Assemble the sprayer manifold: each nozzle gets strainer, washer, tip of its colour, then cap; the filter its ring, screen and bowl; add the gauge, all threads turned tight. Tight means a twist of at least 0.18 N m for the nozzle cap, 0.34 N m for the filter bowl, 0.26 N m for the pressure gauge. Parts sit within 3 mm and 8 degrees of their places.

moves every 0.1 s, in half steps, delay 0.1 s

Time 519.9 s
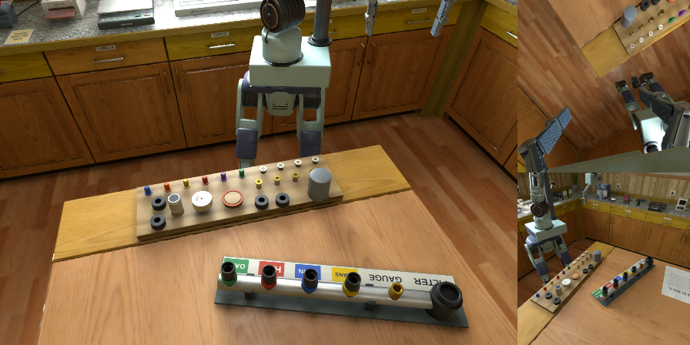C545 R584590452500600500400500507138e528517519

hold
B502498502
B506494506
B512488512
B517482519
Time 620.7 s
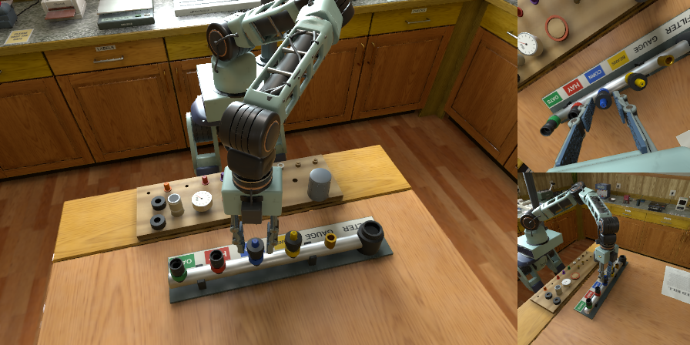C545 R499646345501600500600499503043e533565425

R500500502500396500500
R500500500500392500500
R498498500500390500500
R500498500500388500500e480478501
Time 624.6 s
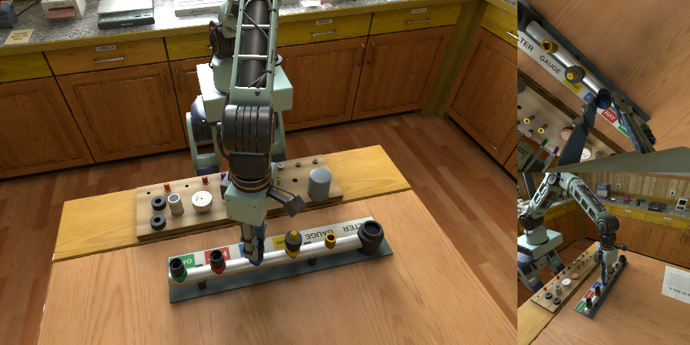C545 R499645345501600500458500409033e504543426

R500500500500612502500
R500500498500610500500
R500500498500610500500
R500500498500608502500e534516499
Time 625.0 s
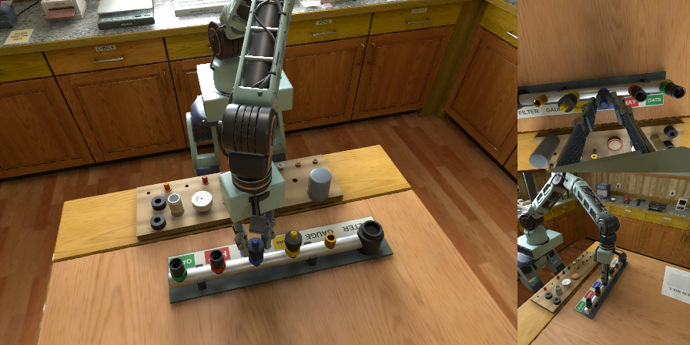C545 R499645345501600500404501472033e510546426

R500500498500612502500
R500500498500610502500
R500500498500610502500e532522499
R500500498500612502500
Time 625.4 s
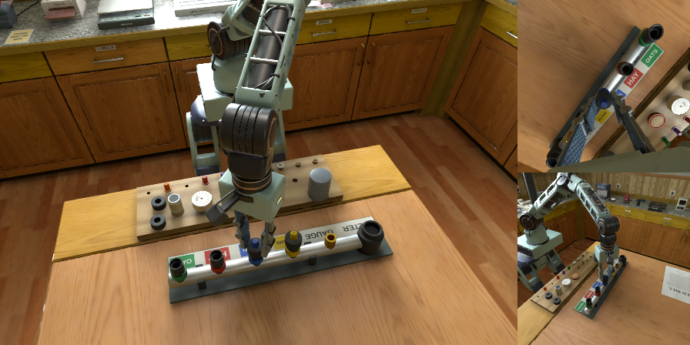C545 R499646345501600500415501553033e516549426

R500500498500612502500
R500500498500610502500
R500500500500610502500e530526497
R500500500500612502500
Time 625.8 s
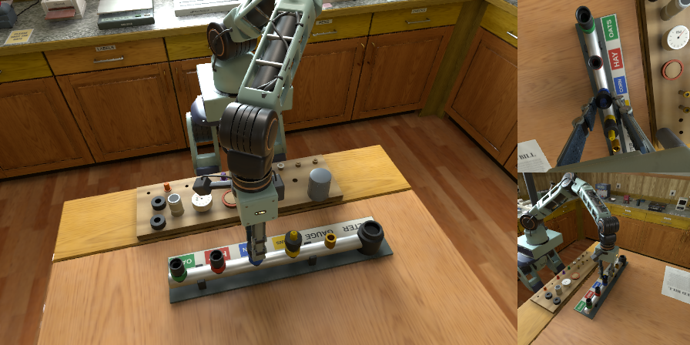C545 R499646345501600500483500599033e522553426

R500500500500612502500
R500500500500612500500e523528494
R500500500500612500500
R500500500500608502500
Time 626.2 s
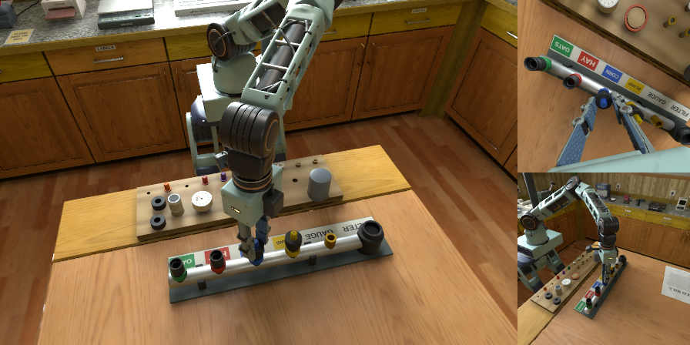C545 R499646345501600500564499577033e528559426

R500500500500604500500
R500500500500594500500e517526493
R500500500500572500500
R500500500500546500510
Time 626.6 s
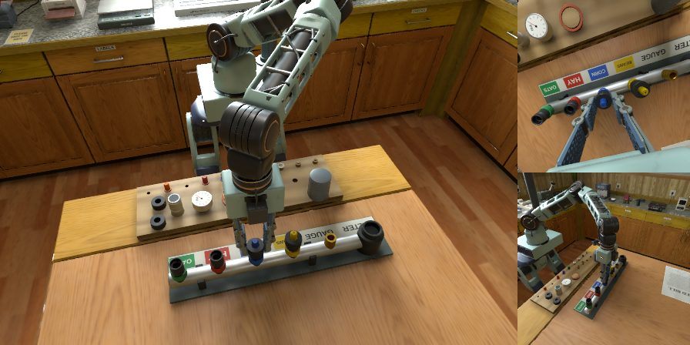C545 R499646345501600500600499509033e532564425

R500500500500524500500
hold
hold
R500500500500494500500
